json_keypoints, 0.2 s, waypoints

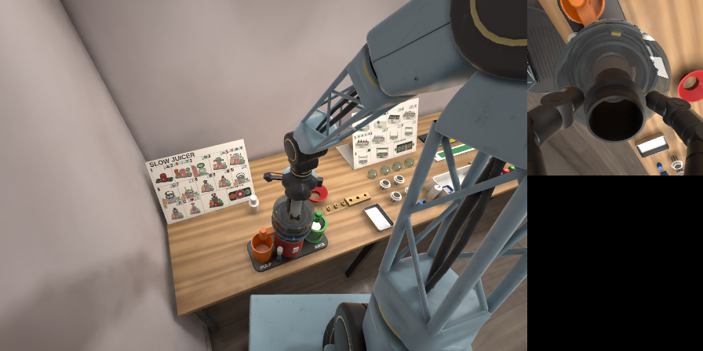R 464 95 313, 5 -1 -100, 99 -16 5, 64, tips 0 -45 175, 30 122 159, 0 43 178, -30 125 157. Base. Camera 17 203 984, 65 -1 -76, -1 -100 0
{"arm": {"points": [457.9, 96.8, 432.9, 422.4, 101.9, 310.9, 505.4, 88.2, 315.2], "thumb": [0.0, -45.0, 175.4], "index": [30.3, 121.9, 159.5], "middle": [0.0, 42.5, 178.3], "ring": [-30.3, 124.7, 156.6]}, "base": [0.0, 0.0, 0.000]}

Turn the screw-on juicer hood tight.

{"arm": {"points": [458.0, 94.7, 432.9, 422.7, 87.5, 310.9, 505.7, 102.7, 315.3], "thumb": [0.0, -45.3, 175.5], "index": [30.3, 125.3, 156.2], "middle": [0.0, 42.3, 178.3], "ring": [-30.3, 124.8, 156.5]}, "base": [0.1, 0.0, 0.000]}
